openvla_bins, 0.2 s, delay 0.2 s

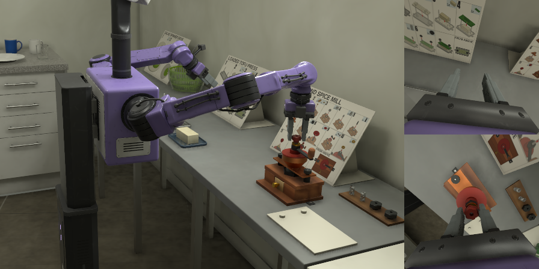R 316 7 1831, -3 95 32, 100 5 -3, 36. L 37 -226 2362, 63 54 56, 48 29 -82, 52. Base. Camera 784, 3 -95 -32

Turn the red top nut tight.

128 128 128 130 49 101 97 128 128 128 128 128 128 140 128 128 128
